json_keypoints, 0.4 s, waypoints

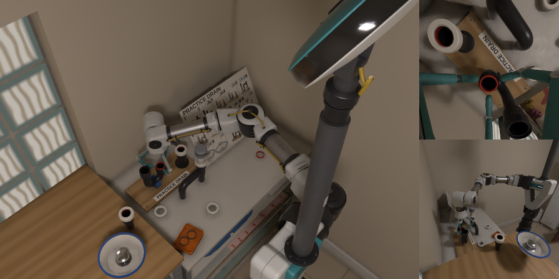R 710 -95 94, 0 0 -100, -34 94 0, 50, tips 0 -31 169, 28 16 169, -27 15 169. Base. Camera -141 495 1522, 44 -46 -77, -72 -69 0
{"arm": {"points": [709.3, -95.1, 214.0, 721.7, -128.2, 94.2, 698.0, -62.5, 93.9], "thumb": [0.0, -31.1, 169.0], "index": [27.7, 15.8, 169.0], "middle": [-26.9, 15.1, 168.7]}, "base": [0.0, 0.0, 0.000]}

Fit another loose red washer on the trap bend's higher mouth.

{"arm": {"points": [705.9, -100.1, 367.1, 718.3, -132.9, 247.2, 694.8, -67.8, 246.9], "thumb": [0.0, -31.3, 169.4], "index": [26.5, 15.7, 169.0], "middle": [-26.7, 14.8, 169.1]}}
